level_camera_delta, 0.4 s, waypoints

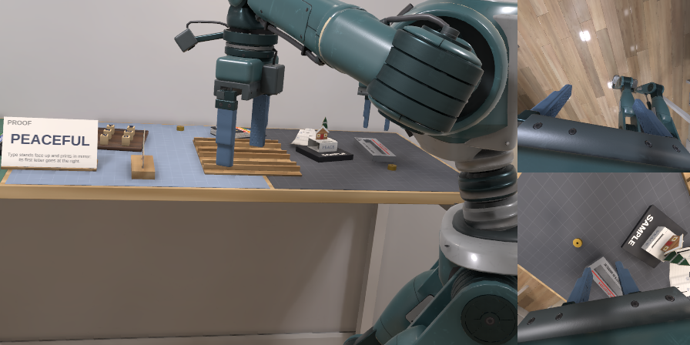R 332 343 1661, 0 100 0, -96 0 27, 42. L -4 220 852, 0 100 0, 34 0 94, 110. Base. Camera 1264, 2 29 96, 100 -8 0

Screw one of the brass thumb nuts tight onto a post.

R541551437500468500500 L500500500
